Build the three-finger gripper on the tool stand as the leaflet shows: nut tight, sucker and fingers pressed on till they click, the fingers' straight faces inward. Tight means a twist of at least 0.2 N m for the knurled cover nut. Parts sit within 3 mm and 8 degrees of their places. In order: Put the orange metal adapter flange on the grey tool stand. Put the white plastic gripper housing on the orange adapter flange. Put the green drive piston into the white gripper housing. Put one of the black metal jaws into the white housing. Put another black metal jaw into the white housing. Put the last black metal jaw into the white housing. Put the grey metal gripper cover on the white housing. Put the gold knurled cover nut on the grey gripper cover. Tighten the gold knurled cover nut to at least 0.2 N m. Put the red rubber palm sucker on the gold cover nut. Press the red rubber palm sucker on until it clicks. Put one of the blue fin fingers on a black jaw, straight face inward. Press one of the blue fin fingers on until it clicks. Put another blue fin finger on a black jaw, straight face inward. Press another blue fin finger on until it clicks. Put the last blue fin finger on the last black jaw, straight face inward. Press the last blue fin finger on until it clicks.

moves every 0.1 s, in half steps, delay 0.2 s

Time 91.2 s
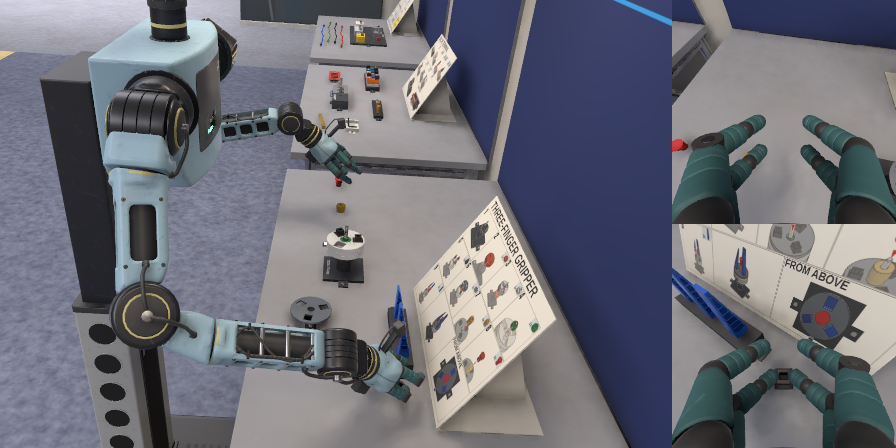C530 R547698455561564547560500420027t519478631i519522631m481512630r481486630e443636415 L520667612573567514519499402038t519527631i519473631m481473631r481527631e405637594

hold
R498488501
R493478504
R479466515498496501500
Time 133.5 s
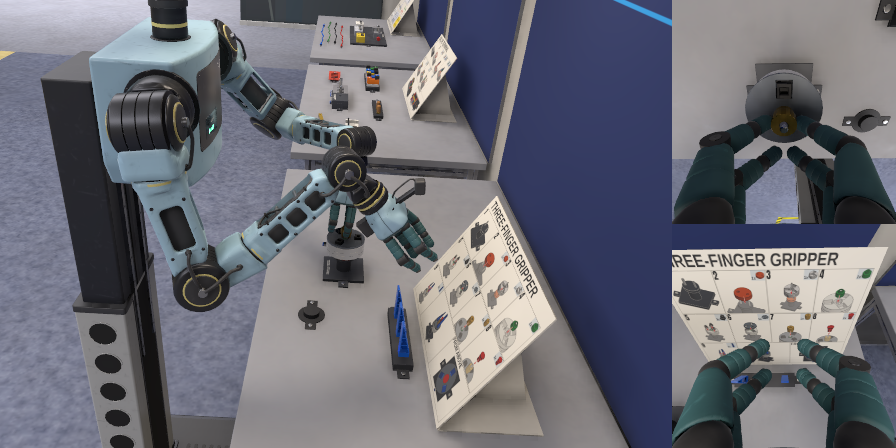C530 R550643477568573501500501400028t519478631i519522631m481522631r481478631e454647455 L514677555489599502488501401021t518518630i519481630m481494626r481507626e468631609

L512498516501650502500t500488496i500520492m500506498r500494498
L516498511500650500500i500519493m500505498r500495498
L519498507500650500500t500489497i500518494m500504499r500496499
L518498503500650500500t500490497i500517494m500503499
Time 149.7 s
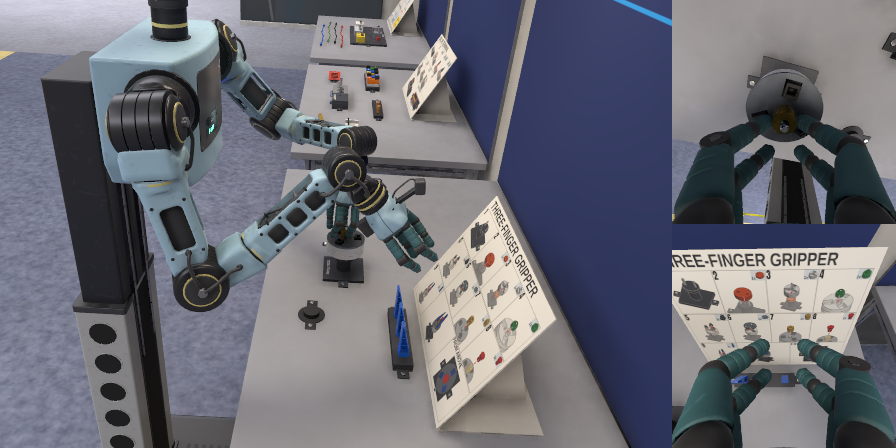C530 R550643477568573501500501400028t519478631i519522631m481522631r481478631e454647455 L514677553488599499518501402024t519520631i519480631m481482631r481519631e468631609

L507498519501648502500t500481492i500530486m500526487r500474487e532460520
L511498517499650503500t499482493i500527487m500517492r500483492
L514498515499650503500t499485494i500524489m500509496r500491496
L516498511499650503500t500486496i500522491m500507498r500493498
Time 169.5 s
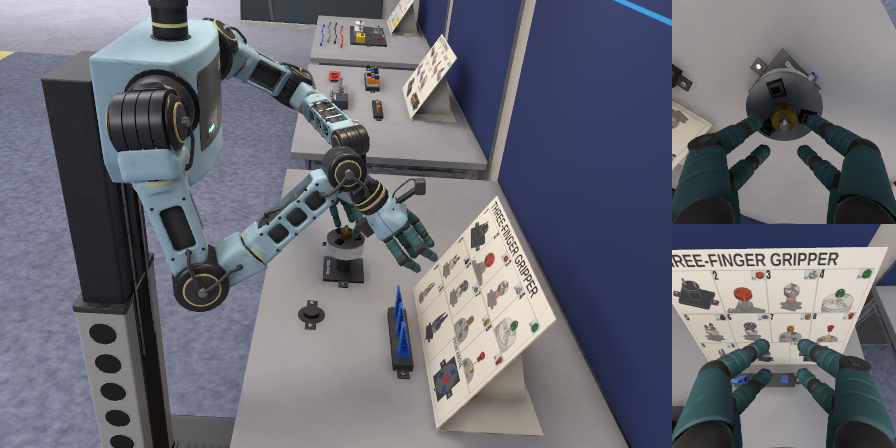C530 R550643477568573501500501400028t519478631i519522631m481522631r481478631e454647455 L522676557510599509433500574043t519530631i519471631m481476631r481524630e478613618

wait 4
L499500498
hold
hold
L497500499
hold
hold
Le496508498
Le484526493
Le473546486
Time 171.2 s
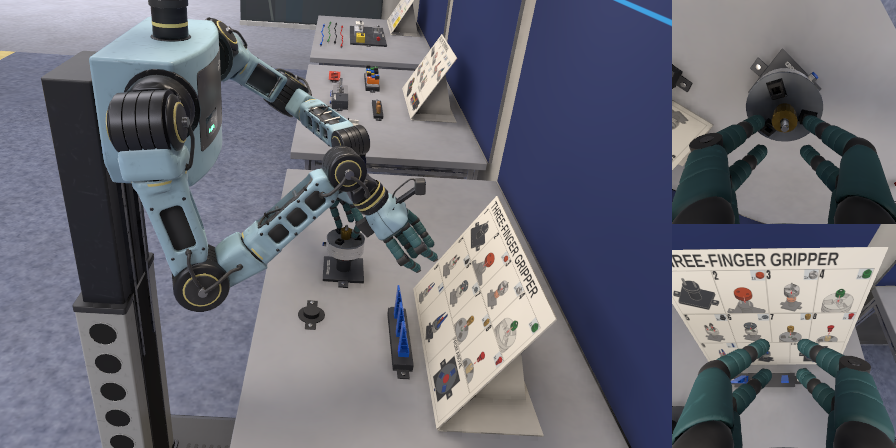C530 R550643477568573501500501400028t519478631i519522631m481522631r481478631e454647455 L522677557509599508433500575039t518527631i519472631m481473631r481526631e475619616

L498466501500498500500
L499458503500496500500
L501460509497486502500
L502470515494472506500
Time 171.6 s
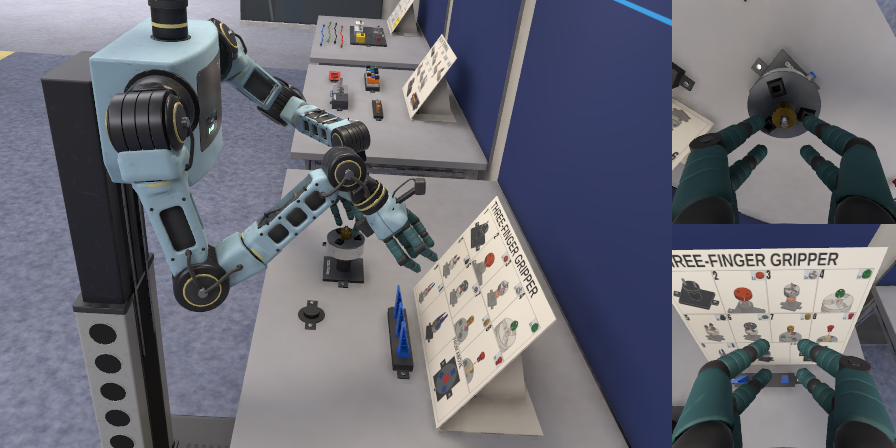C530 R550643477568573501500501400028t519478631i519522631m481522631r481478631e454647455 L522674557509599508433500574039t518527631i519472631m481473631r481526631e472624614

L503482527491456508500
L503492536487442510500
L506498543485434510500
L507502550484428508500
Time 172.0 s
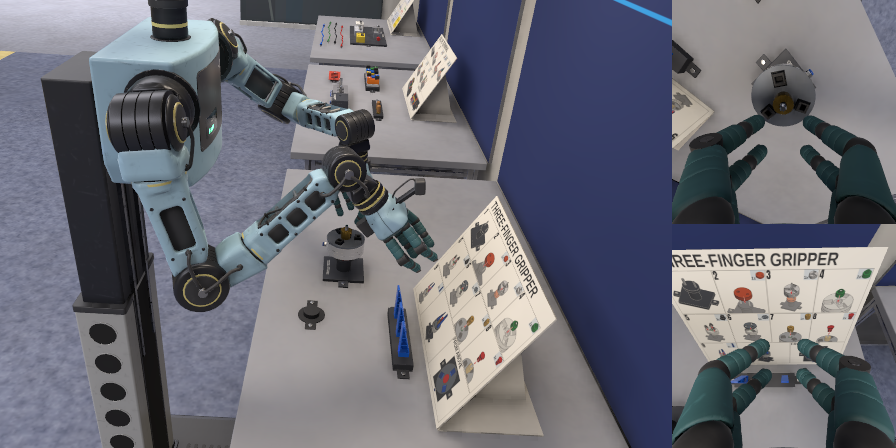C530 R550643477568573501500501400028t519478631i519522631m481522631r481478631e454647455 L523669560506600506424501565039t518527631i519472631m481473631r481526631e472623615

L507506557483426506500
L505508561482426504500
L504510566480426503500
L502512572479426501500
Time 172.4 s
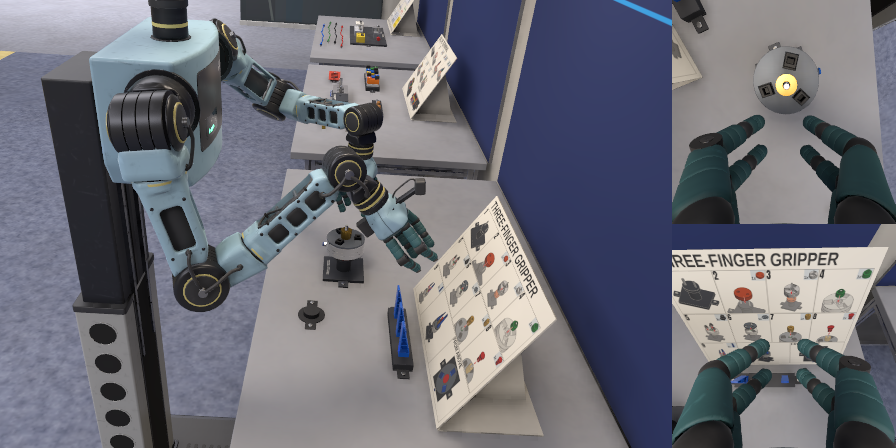C530 R550643477568573501500501400028t519478631i519522631m481522631r481478631e454647455 L524669567500600497404501529039t518527631i519472631m481473631r481526631e467622619

L499514581480424498500
L498516591482424497500e427478541
L494518603484424493500
L492522611486426492500
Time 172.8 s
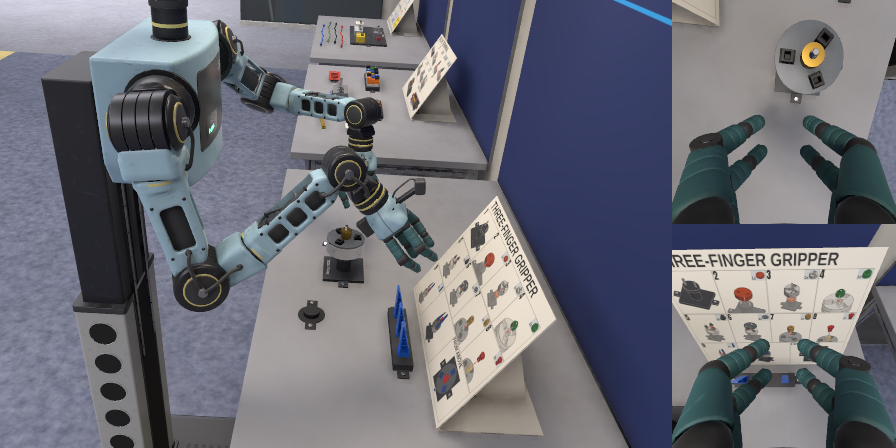C530 R550643477568573501500501400028t519478631i519522631m481522631r481478631e454647455 L525671579502599486401500485039t518527631i519472631m481473631r481526631e457620626

L490524620487426491500
L488524625488426489500
L490522627490424487500
L491520626492424486500e435480510
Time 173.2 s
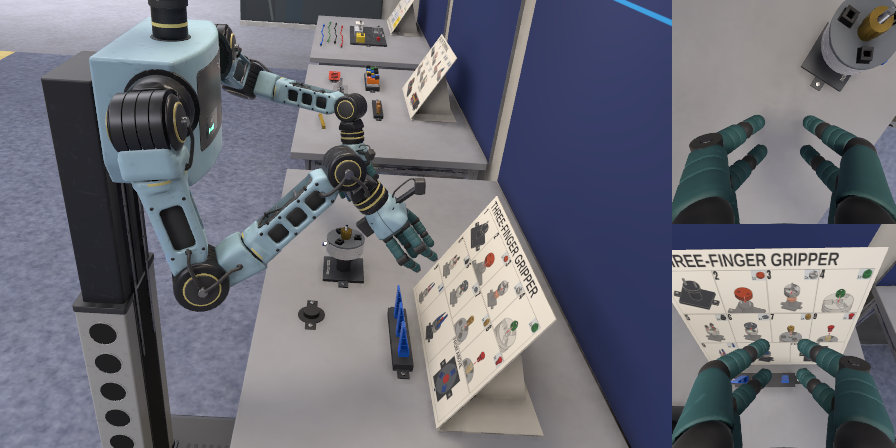C530 R550643477568573501500501400028t519478631i519522631m481522631r481478631e454647455 L524675598514597479417500444039t518527631i519472631m481473631r481526631e444613633

L492520623492424486500
L491520621492426484500
L489518622495426480500
L486514624495426477500
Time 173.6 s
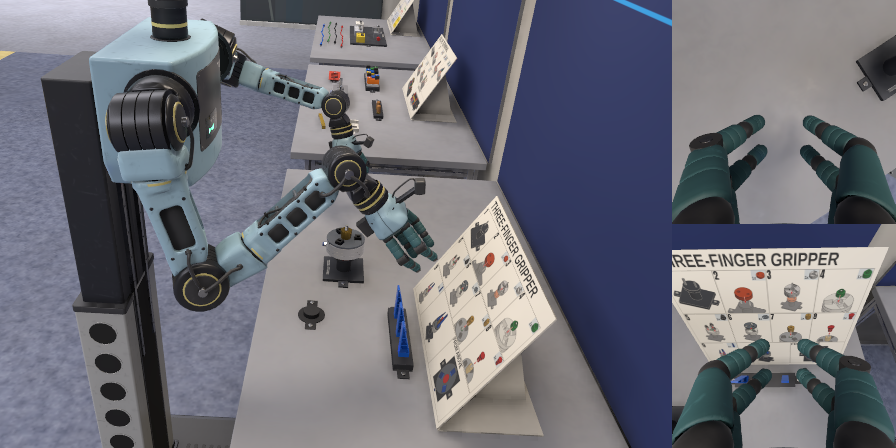C530 R550643477568573501500501400028t519478631i519522631m481522631r481478631e454647455 L523679619530594482450500414039t518527631i519472631m481473631r481526631e433609636

L483512624499426472500
L480510626502428468500
L477510623504432465500
L475510619506436464500e464544454
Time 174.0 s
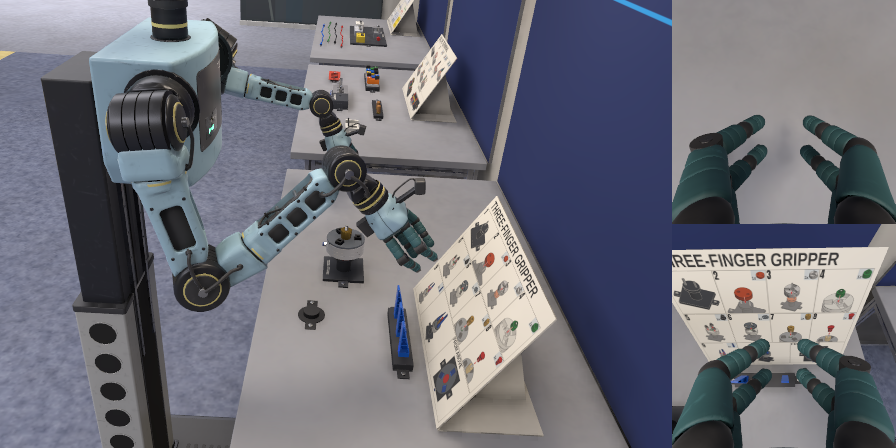C530 R550643477568573501500501400028t519478631i519522631m481522631r481478631e454648455 L522681641546588495490499400039t518527631i519472631m481473631r481526631e423614631

L476512605509444466500e475544457
L479514591511452469500
L483520567511464476500
L487528548508474483500
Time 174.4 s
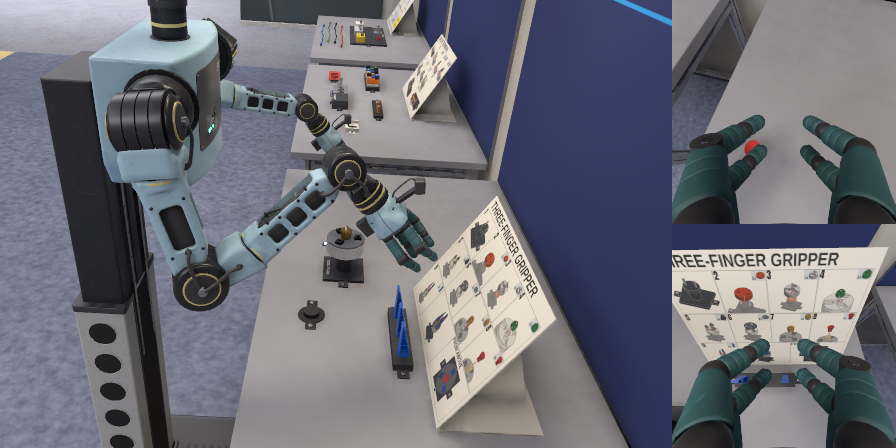C530 R550643477568573501500501400028t519478631i519522631m481522631r481478631e454647455 L519682662561577517528499404039t518527631i519472631m481473631r481527631e416621624

L492532524505484490500
L496528509504492495500
L499520498
L500510496
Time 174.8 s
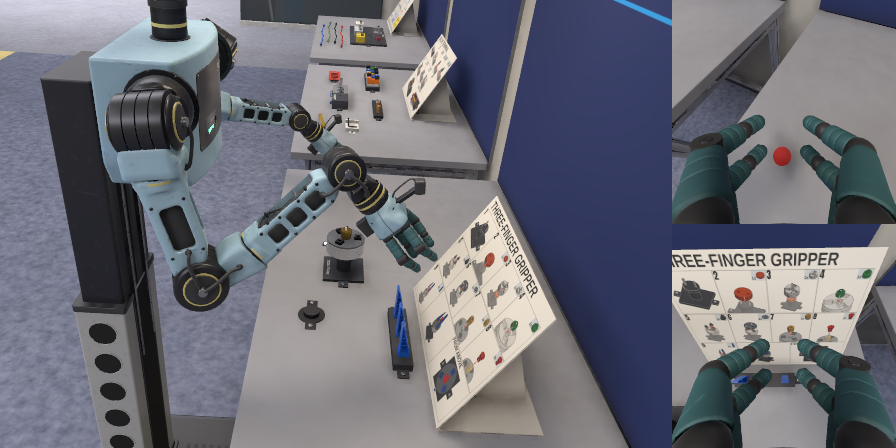C530 R550643477568573501500501400028t519478631i519522631m481522631r481478631e454647455 L517686673565569532544499410039t518527631i519472631m481473631r481527631e416627619

hold
hold
hold
hold
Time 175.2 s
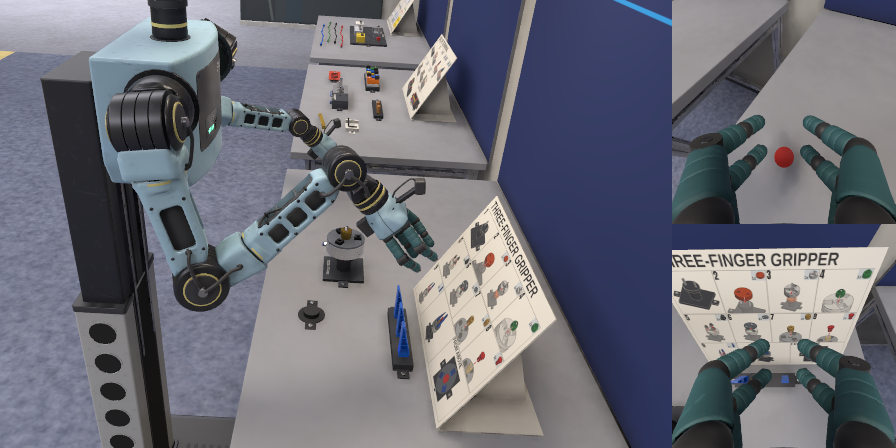C530 R550643477568573501500501400028t519478631i519522631m481522631r481478631e454647455 L516689673565568533545500411039t518527631i519472631m481473631r481527631e417628618

hold
hold
L501498497
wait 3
L498502497
L498508497500504500500
L497518495500514500500
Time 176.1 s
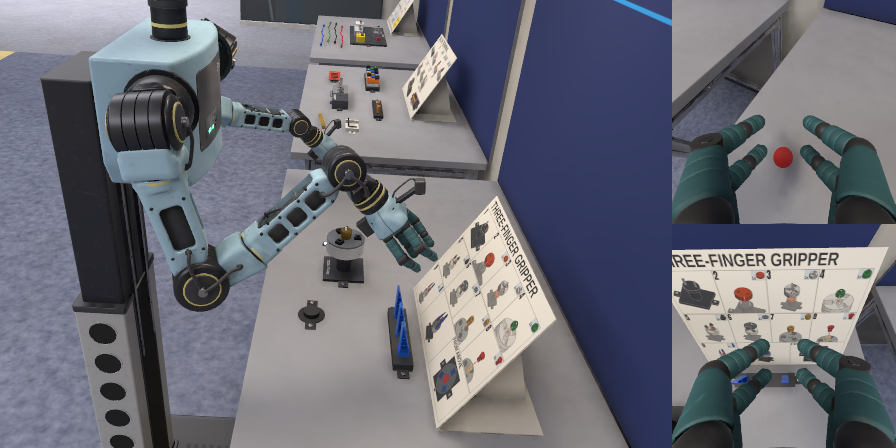C530 R550643477568573501500501400028t519478631i519522631m481522631r481478631e454647455 L517689673565568533545500411039t518527631i519472631m481473631r481527631e418629618

L495528496500522500500
L494534499500520500500e514460541
L494536501502514499500
L496532500
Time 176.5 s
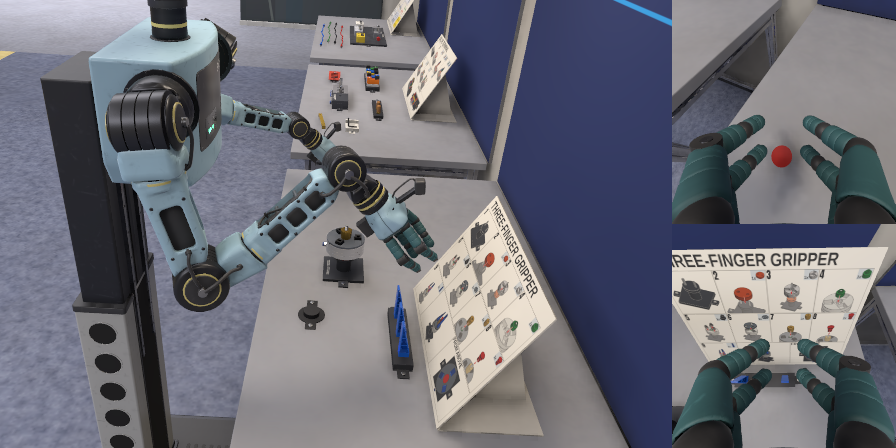C530 R550643477568573501500501400028t519478631i519522631m481522631r481478631e454647455 L517692672567568529540500408039t518527631i519472631m481473631r481527631e418626621

L496526498
L498516497
L496510498
hold
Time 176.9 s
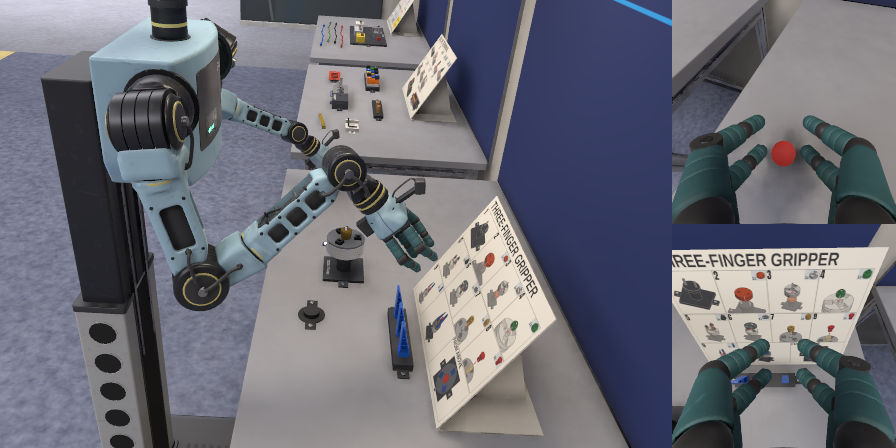C530 R550643477568573501500501400028t519478631i519522631m481522631r481478631e454647455 L517698673569568525534500406039t518527631i519472631m481473631r481527631e421623624

L497502499
L499500498
hold
hold
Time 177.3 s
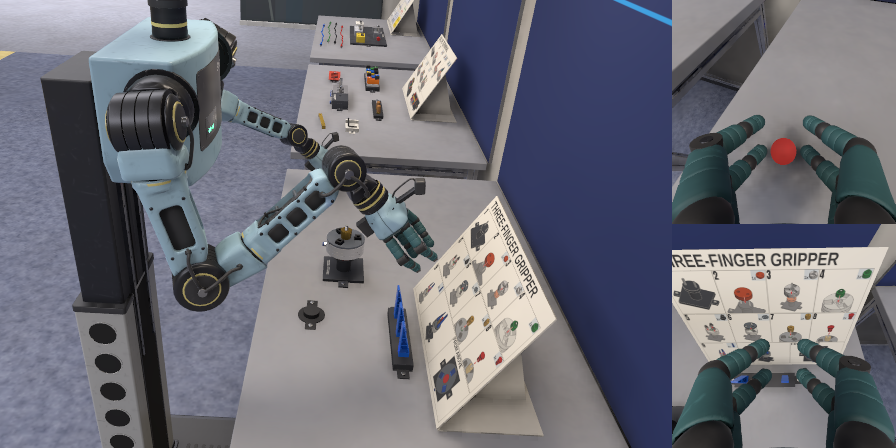C530 R550643477568573501500501400028t519478631i519522631m481522631r481478631e454647455 L516700673569568525534500406039t518527631i519472631m481473631r481527631e422624624

hold
Lm500506502r500494502
Lm500511498r500489498
Lm500512498r500488498
Lm500513497r500487497
Lm500511497r500489497
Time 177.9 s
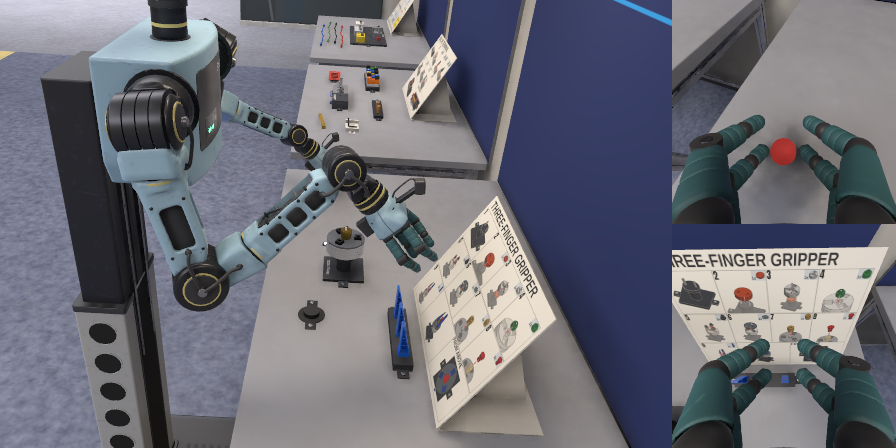C530 R550643477568573501500501400028t519478631i519522631m481522631r481478631e454647455 L516700673569568525534500406039t518527631i519472631m481477632r481523631e422624624

Lm500512496r500488496
Lm500512496
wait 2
L498488497500502500500
L498476489
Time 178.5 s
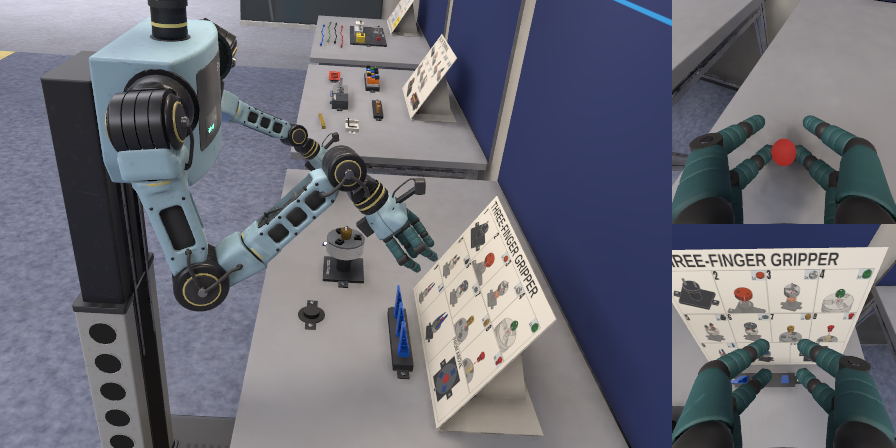C530 R550643477568573501500501400028t519478631i519522631m481522631r481478631e454647455 L516700673569568525534500406039t518527631i519472631m481483630r481517630e422624624

L500466469500508500500
L499462442500514500500
L501460407500524500500
L503460380500532500500
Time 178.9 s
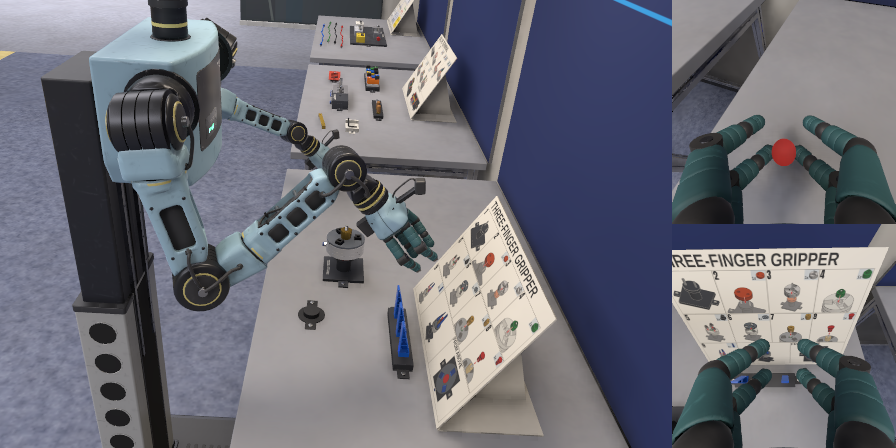C530 R550643477568573501500501400028t519478631i519522631m481522631r481478631e454647455 L516696670570568523531500405039t518527631i519472631m481483630r481517630e420623624

L504462359500540500500
L503466347499542498500e463474502
L504464344499544498500e472474504
L503462342497544499500e479478504
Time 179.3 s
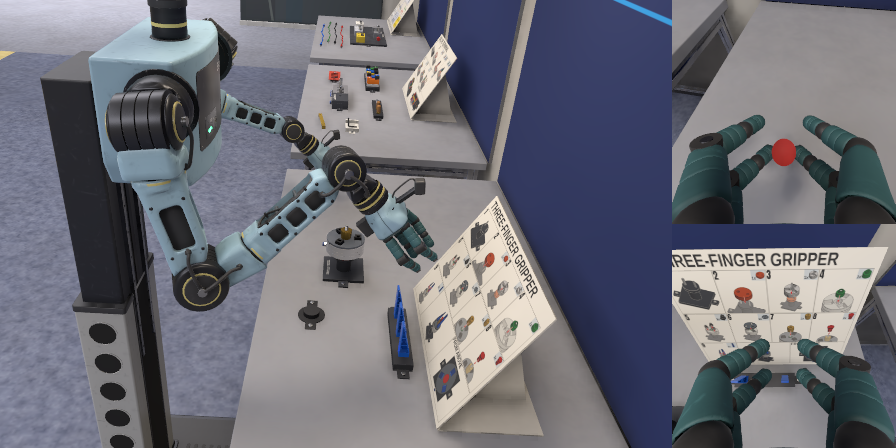C530 R550643477568573501500501400028t519478631i519522631m481522631r481478631e454647455 L517690650572568511514501401039t518527631i519472631m481483630r481517630e412621622

L503458342497544499500e484482505
L503456342497544499500e493486507
L503454342500544500500e501488509
L504452344500542500500e509492511
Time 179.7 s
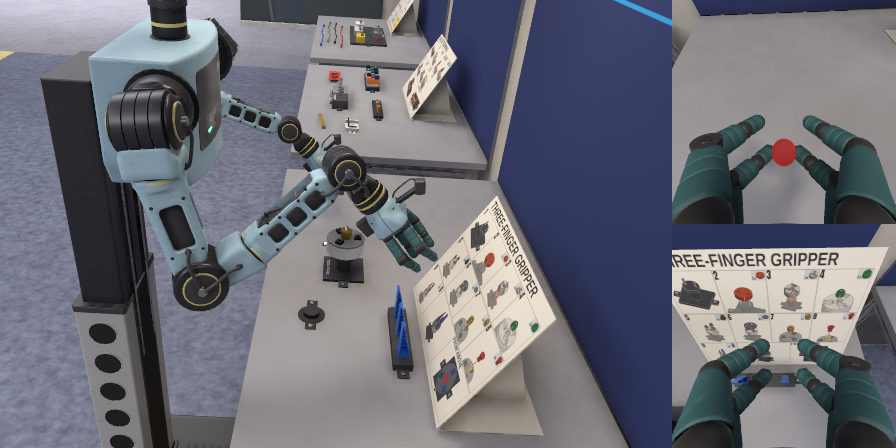C530 R550643477568573501500500400028t519478631i519522631m481522631r481478631e454647455 L518684624573568493490501401039t518527631i519472631m481483630r481517630e407618622

L502450345499542498500e517496513
L502450345497542499500e528502515
L501448346497544499500e537508514
L502446348498544501500e549514514
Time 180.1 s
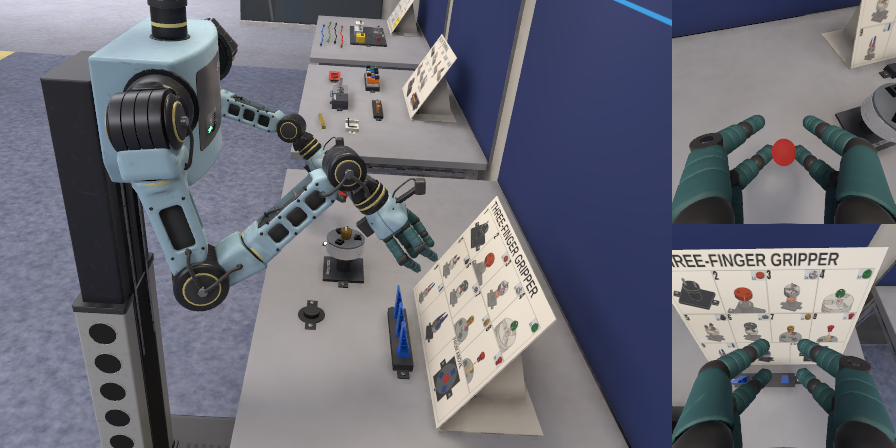C530 R550643477568573501500500400028t519478631i519522631m481522631r481478631e454647455 L519676598569568477467501406039t518527631i519472631m481483630r481517630e408617623

L501444354498542501500e558518513
L500446361498540501500e566522511
L500454375499536498500e567524505
L500464391499532498500
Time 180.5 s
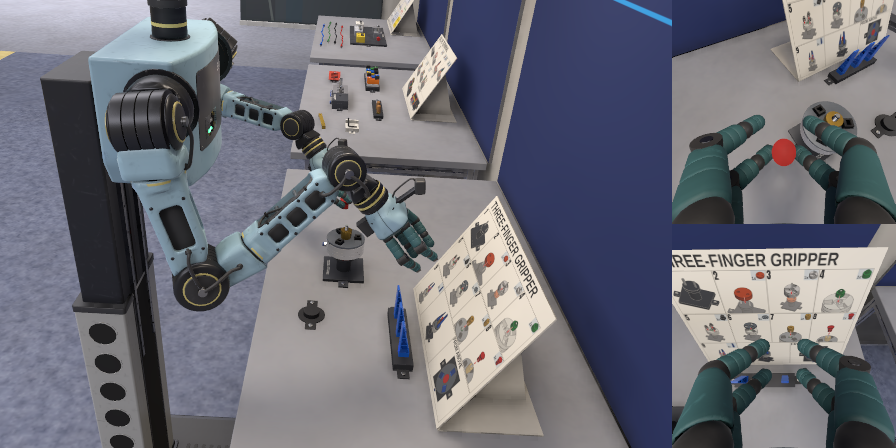C530 R550643477568573501500500400028t519478631i519522631m481522631r481478631e454647455 L520667573561568461445501416039t518527631i519472631m481483630r481517630e414620624

L499482416497524499500
L499500437498518501500
L497512462498512501500
L497516480
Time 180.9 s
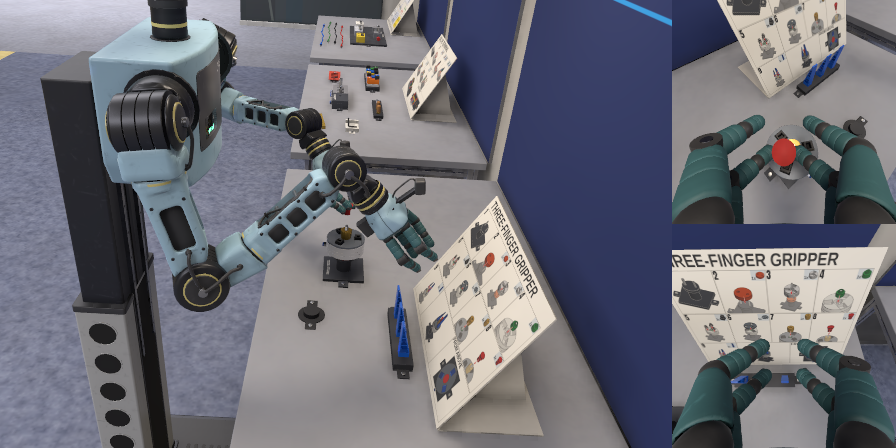C530 R550643477568573501500501400028t519478631i519522631m481522631r481478631e454647455 L520662556555568451432501426039t518527631i519472631m481483630r481517630e425625624

L497512492
L496508498
hold
hold
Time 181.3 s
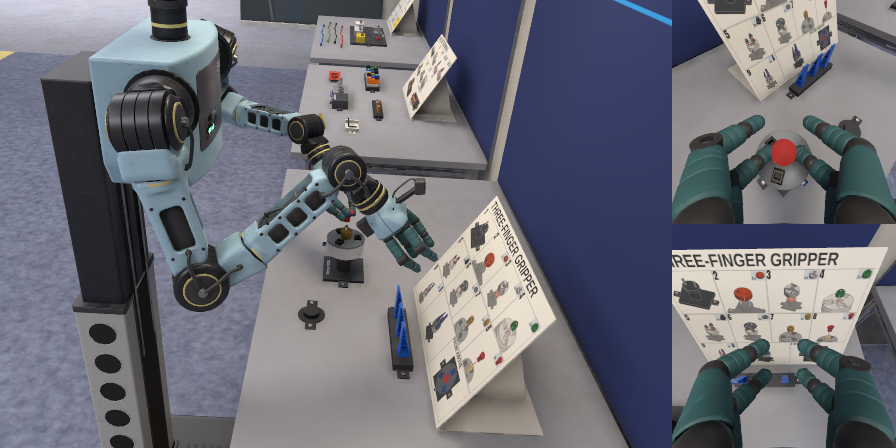C530 R550643477568573501500501400028t519478631i519522631m481522631r481478631e454647455 L520664553552568449430500429039t518527631i519472631m481483630r481517630e427627623

L499500498
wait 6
L497500499
hold
hold
L497500499
L499504498
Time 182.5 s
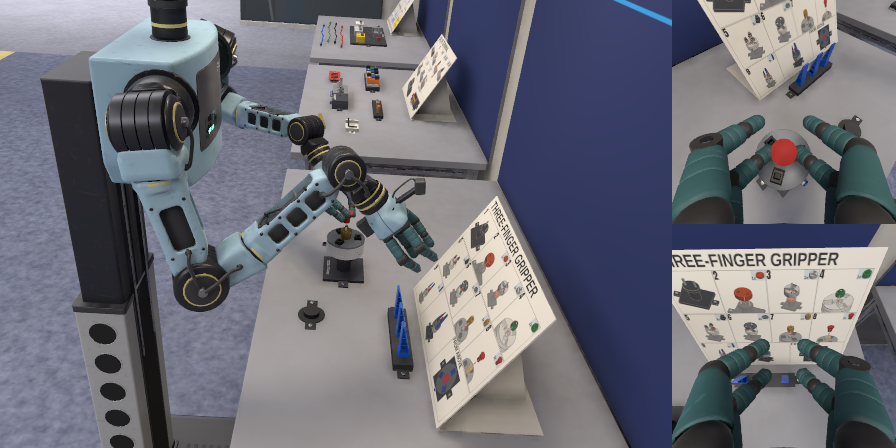C530 R550643477568573501500501400028t519478631i519522631m481522631r481478631e454647455 L520665553552568448430500429039t518527631i519472631m481483631r481517630e427627623

L499508498502500499500
L501510497
L499510498503500501500
L499510498
L499512498
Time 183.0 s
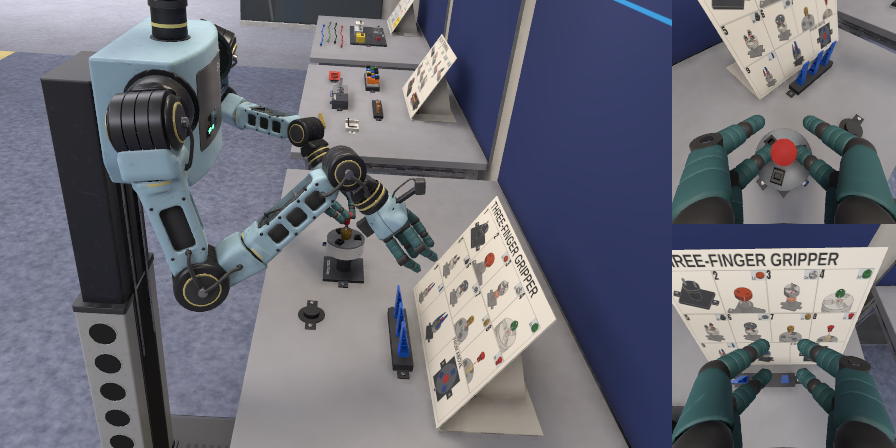C530 R550643477568573501500501400028t519478631i519522631m481522631r481478631e454647455 L520666553552568449429501429039t518527631i519472631m481483631r481517630e427627622

L499512498
L497510499
hold
hold
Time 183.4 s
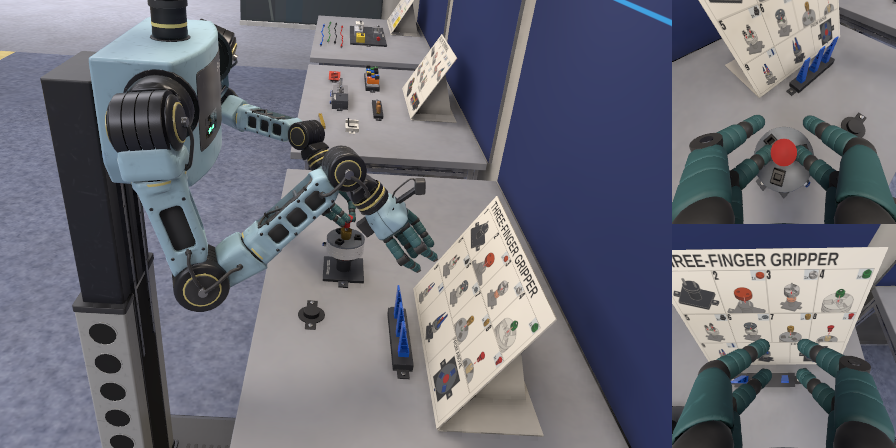C530 R550643477568573501500501400028t519478631i519522631m481522631r481478631e454647455 L520668552552569449429501429039t518527631i519472631m481483631r481517630e427628622

hold
Lm500492500r500508500
Lm500491500r500509500
hold
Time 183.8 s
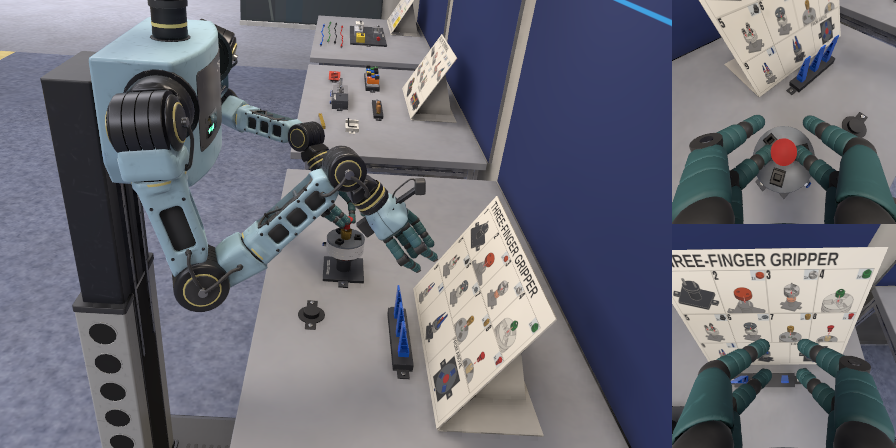C530 R550643477568573501500501400028t519478631i519522631m481522631r481478631e454647455 L520669552552569449429501429039t518527631i519472631m481483631r481517630e427628622

Lm500490500r500510500
Lm500492500r500508500
Lm500495500r500505501
hold
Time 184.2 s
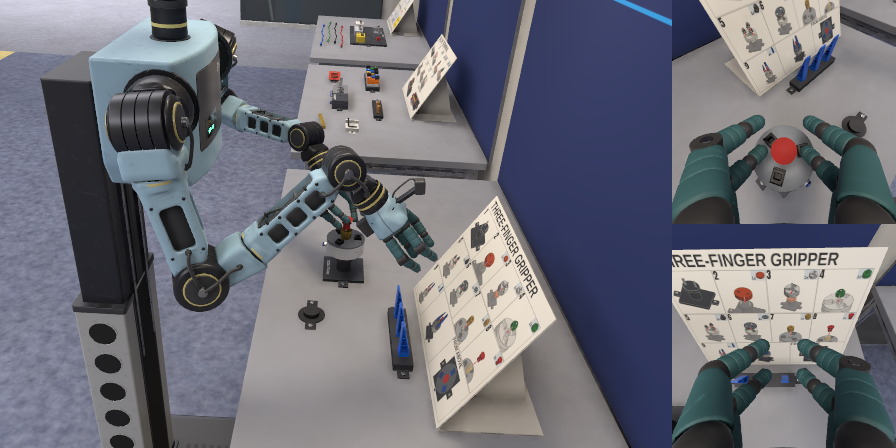C530 R550643477568573501500501400028t519478631i519522631m481522631r481478631e454647455 L520669553552569449429501429039t518527631i519472631m481472631r481528630e427628622

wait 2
L497488499t500496500i500504500m500504500r500495500
L496478500
L495470503t500496500i500504500r500495500
L493470504t500496500i500504500m500504500r500495500
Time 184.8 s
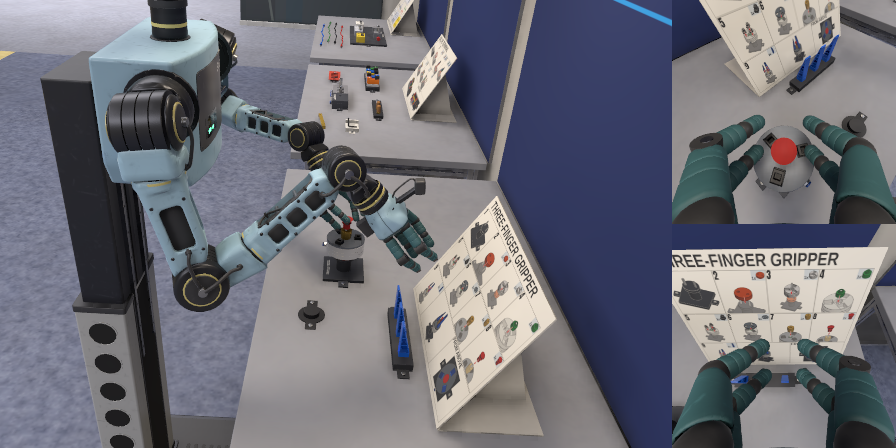C530 R550643477568573501500501400028t519478631i519522631m481522631r481478631e454647455 L520669553552569449430501429038t518526631i519473631m481470631r481531631e427628622

L495474503t500496500i500504500m500504500r500495500
L496482500498500501500t500496500i500504500m500504500r500495500
L497488499t500496500i500504500m500504500r500495500
Lt500496500i500504500m500504500r500495500
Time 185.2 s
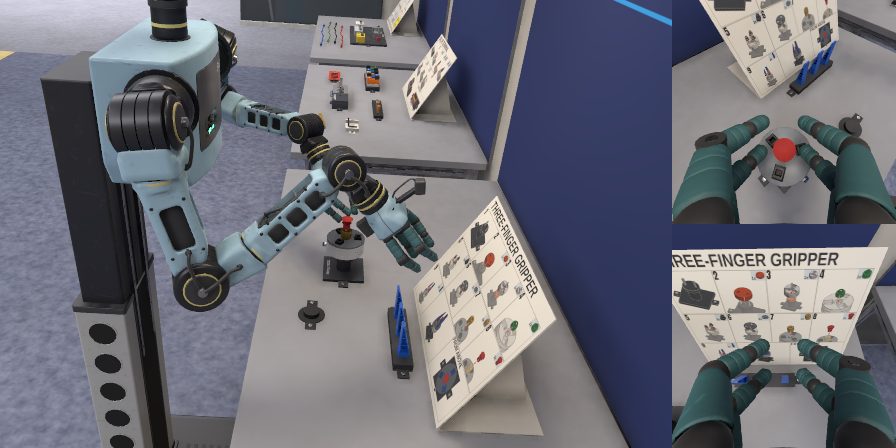C530 R550643477568573501500501400028t519478631i519522631m481522631r481478631e454647455 L519664553552569449430501429027t518521631i519478631m481474631r481525631e427626623

Lt500496500i500504500m500504500r500495500
L497500499t500496500i500504500m500504500r500495500
Lt500496500i500504500m500504500r500495500
L499502498t500496500i500504500m500504500r500495500
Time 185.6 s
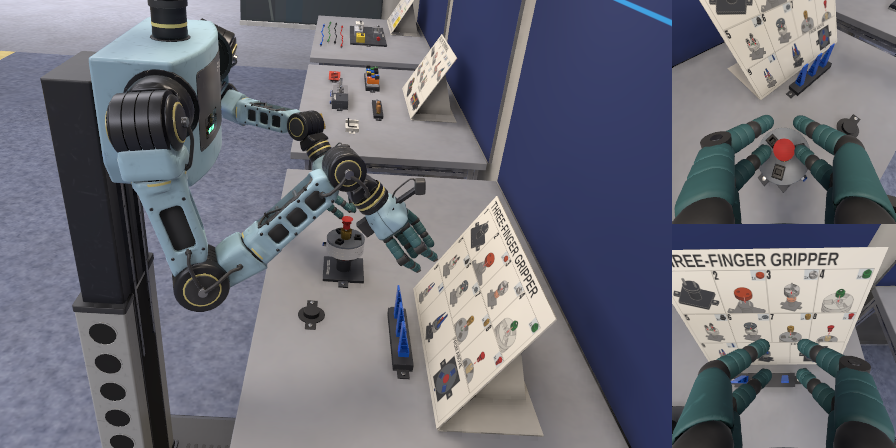C530 R550643477568573501500501400028t519478631i519522631m481522631r481478631e454647455 L519663554552569449430500429018t518516631i519482631m481479631r481519631e427626624

Lt500496500i500501500m500504500r500495500
Lt500496500i500498500m500498500r500495500
L497500499t500496500r500495500
L497502499t500496500r500495500
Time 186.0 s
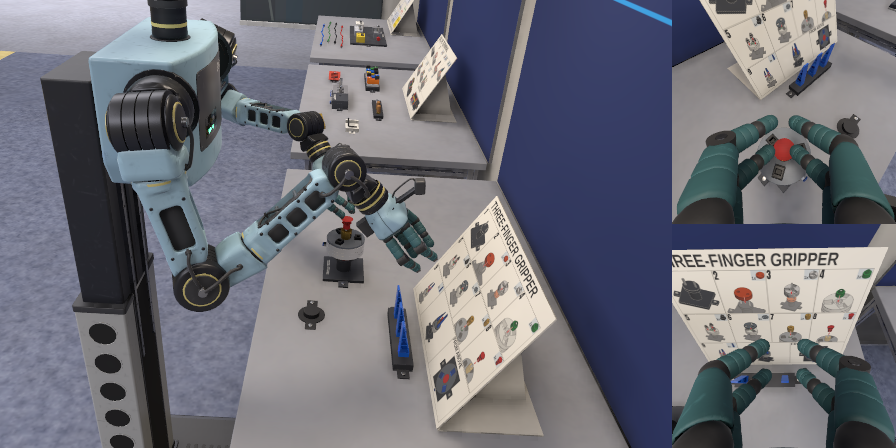C530 R550643477568573501500501400028t519478631i519522631m481522631r481478631e454647455 L519663554552569449430500429010t518512631i519486631m481483631r481514631e427626624

Lt500496500r500495500
Lt500496500r500495500
L499504498t500498499i500504499m500504499r500496498
L499508498t500491496i500517494m500517495r500485493
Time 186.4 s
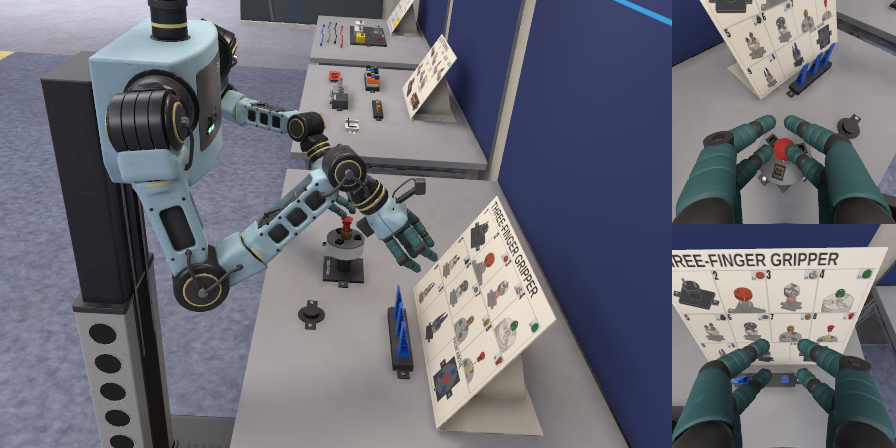C530 R550643477568573501500501400028t519478631i519522631m481522631r481478631e454647455 L519664554552569449430500429007t518507631i519484631m481480631r481508631e427626624

L499512498t500499500i500504500m500504500r500498500
L496512498i500502501m500502501
L497514499i500501502m500496502r500504503
L497516499i500503501
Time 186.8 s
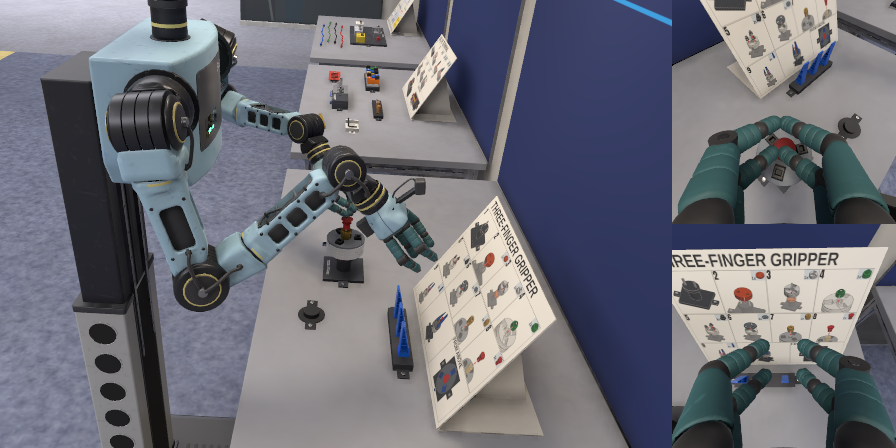C530 R550643477568573501500501400028t519478631i519522631m481522631r481478631e454647455 L519665554552569449429500429000t518503629i519490629m481487629r481500628e427626623

L500518500i500504500
Li500505500
Li500505499m500501500r500505503
Lt500491495i500516492m500516494r500492496
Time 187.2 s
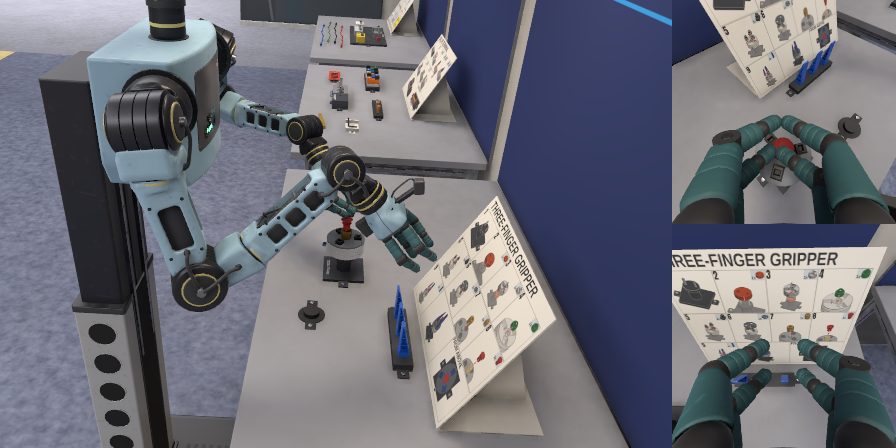C530 R550643477568573501500501400028t519478631i519522631m481522631r481478631e454647455 L519665553552568449429500429000t518504631i519490631m481484631r481498628e427626623

Lt500495498i500508496m500509497r500499500
Lt500497499i500504498m500505499r500502502
Lm500504499
Lt500498499i500503498
R501506502 L501510502t500500499i500502498m500503499r500504502
R501518502 L501500502t500507500i500495499m500499499r500512503
R500540500 L502482503t500515500i500488500m500494500r500521504
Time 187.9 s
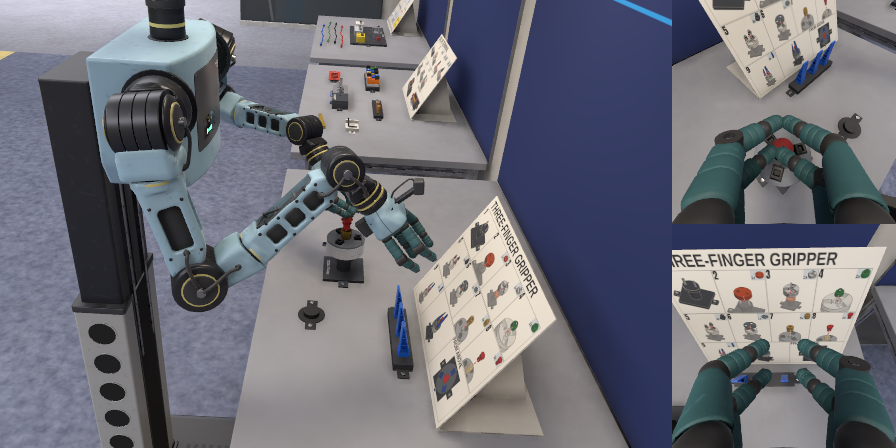C530 R550643476568573501500501400028t519478631i519522631m481522631r481478631e454647455 L519665553552568449430501429000t518505631i519492631m481485631r481498627e427626623

R500566500 L503454508t500517501i500486501m500492501r500523504
R498590497e457506484 L509424518499498498500t500512501i500490501r500521503
R494608494e453506482 L518400533499496498500t500505500r500510500
R494610494500500500500e457504484 L530388548498494497500i500498500r500504500
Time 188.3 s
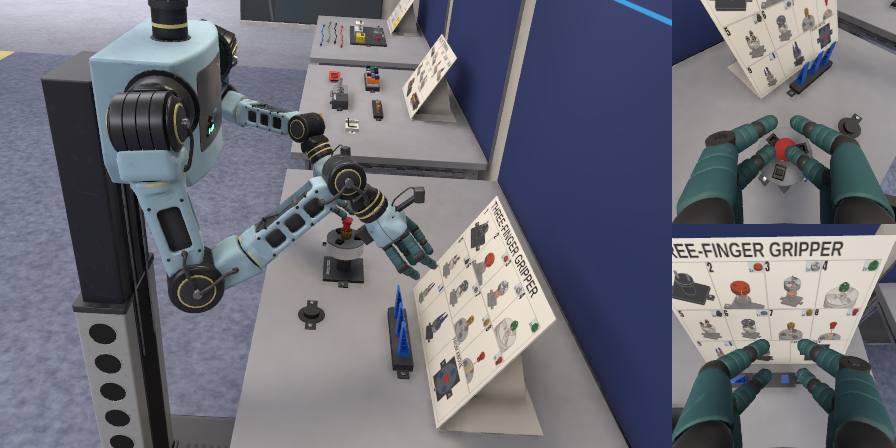C530 R550649477568573501500501400028t519478631i519522631m481522631r481478631e451648454 L520663554552569449430500429018t518517631i519483631m481482631r481513630e427626624

R495598496e465502489 L539380558498494497500
R497576499 L542378563498492497500r500499500
R497550499 L542376563498492497500
R497530499 L539376563498492497500
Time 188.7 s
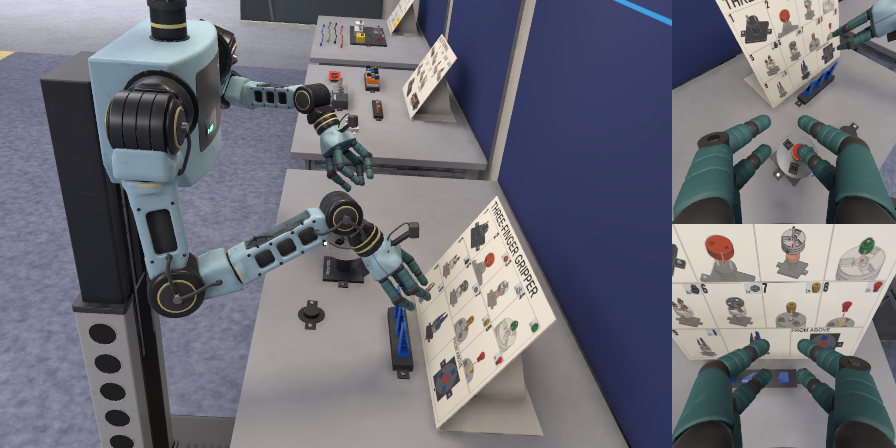C530 R550667476568573500500500400028t519478631i519522631m481522631r481478631e444649452 L524645561554568450432500427027t518522631i519478631m481478631r481523631e431619629

R496516498 L538376561498494497500
L536382558498494497500
L533392553498494497500
L528408544
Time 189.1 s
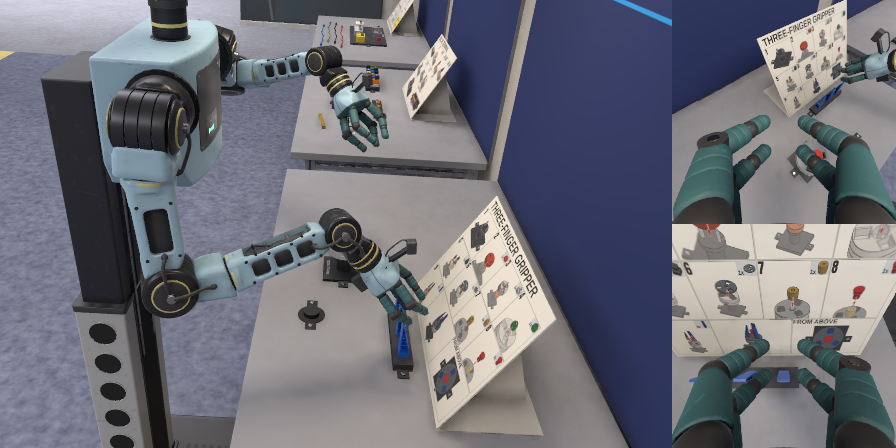C530 R550674476568573500500500400028t519478631i519522631m481522631r481478631e442649451 L531625572557566451435500424028t518522631i519478631m481478631r481522631e437613634

L522426536498496497500
L516444525
L510462515
L505476508
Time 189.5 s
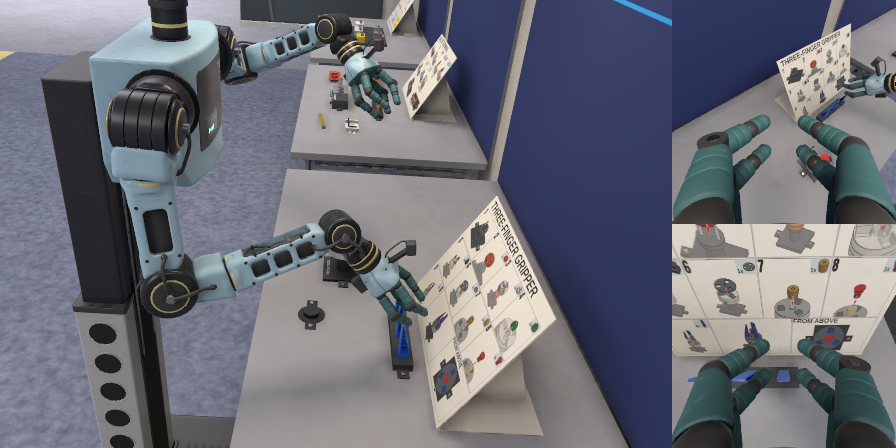C530 R550674476568573500500500400028t519478631i519522631m481522631r481478631e441649451 L537608581559565452437500422028t518522631i519478631m481478631r481522631e442606637

hold
hold
hold
hold
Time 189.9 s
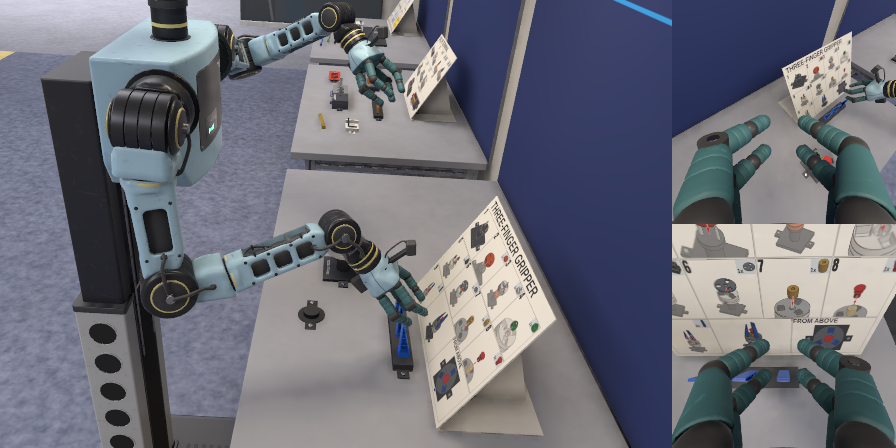C530 R550674476568573500500500400028t519478631i519522631m481522631r481478631e441649451 L538603583560565452437500422028t518522631i519478631m481478631r481522631e444603638

R499504498
R499508498
R499518498500502500500
R499528498
R497538499
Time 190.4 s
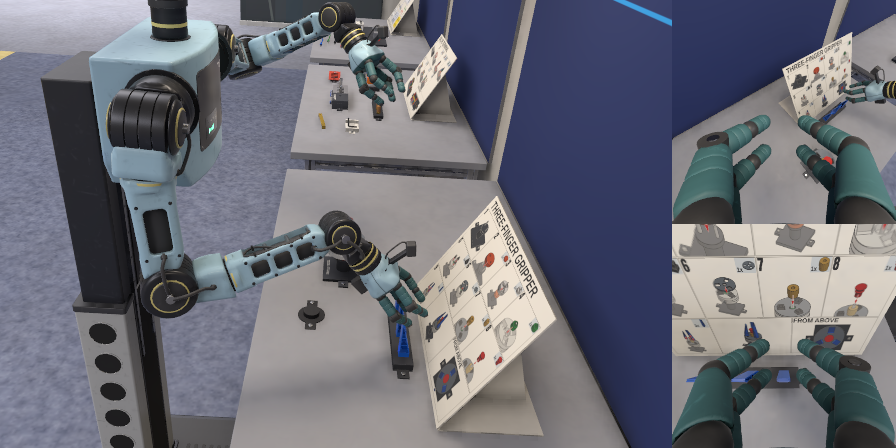C530 R550675476568573500500500400028t519478631i519522631m481522631r481478631e441649451 L539603583560564452437500422028t518522631i519478631m481478631r481522631e444603638

R497544499
R497544499
R499538498
R499530498
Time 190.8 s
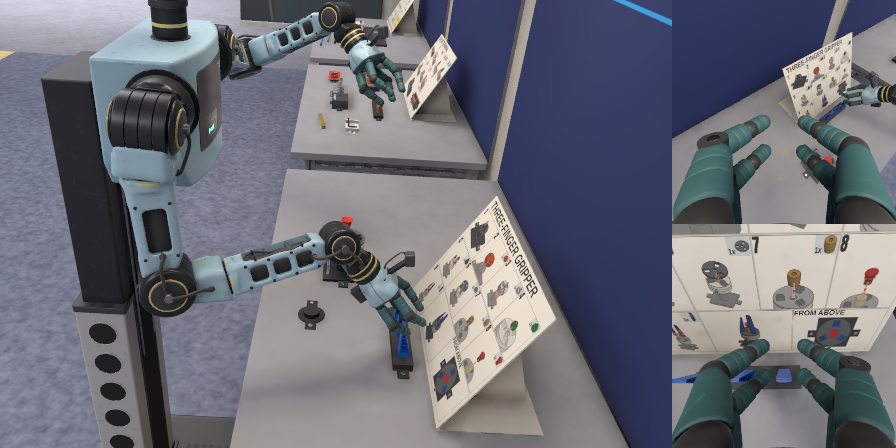C530 R550681477568573500499500400028t519478631i519522631m481522631r481478631e441649452 L539603583560564452437500422028t518522631i519478631m481478631r481522631e444603638

R499524498
R496518498
R496512498e503500493
hold
